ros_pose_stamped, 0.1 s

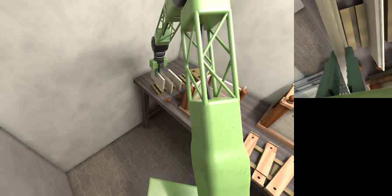R 819 268 135, 1 0 -100, 59 -81 0, 12. Base. Camera 20 208 723, 69 12 -71, 17 -99 0
pose: {position: {x: 0.8192, y: 0.2678, z: 0.1352}, orientation: {x: 0.951, y: 0.308, z: 0.002, w: 0.002}}
gripper: {position: 0.0120}
base: {forward: 0.0000, left: 0.0000, turn_left: 0.000}

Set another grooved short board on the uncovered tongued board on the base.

pose: {position: {x: 0.8150, y: 0.2631, z: 0.1862}, orientation: {x: 0.951, y: 0.308, z: 0.002, w: 0.002}}
gripper: {position: 0.0000}
base: {forward: 0.0001, left: 0.0000, turn_left: 0.000}
